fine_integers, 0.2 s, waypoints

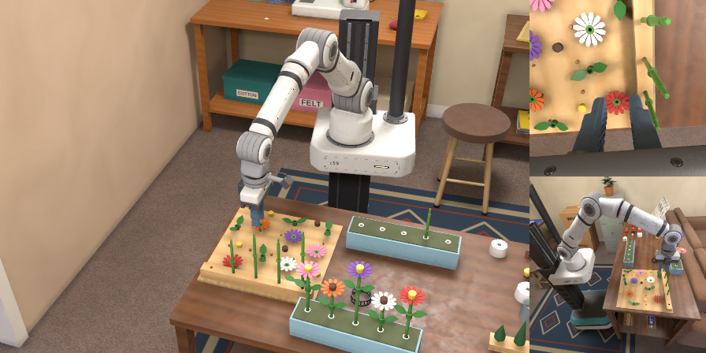R 667 -202 210, -1 0 -100, 99 -15 -1, 21. Base. Camera 1943 80 1279, -80 -16 -58, -18 98 -3
66691,-20195,20988,-23784,-20346,107,2107,0,0,0

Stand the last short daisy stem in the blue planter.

69072,-24622,19973,-23830,-20368,92,2107,2,0,-2
